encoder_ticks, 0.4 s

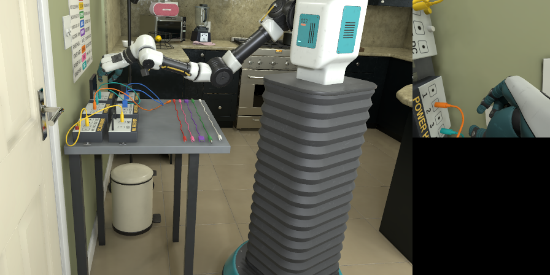R joints 34 25 72 -13 -59 -14, 599 -550 1020, 4 -68 -73, 99 -4 9, 10, tips 15 29 124, 15 65 125, 6 44 75, -10 41 66, -22 39 59. Torso joints 415. Base. Camera 1121 890 1338, -55 -76 -34, -82 56 6
2434,2328,2869,1900,1382,1894,10,15,29,124,15,65,125,6,44,75,-10,41,66,-22,39,59,415,0,0,2048

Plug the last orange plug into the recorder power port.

2434,2327,2869,1899,1381,1894,10,15,28,124,15,65,125,6,44,75,-10,40,65,-21,39,59,415,-1,0,2048
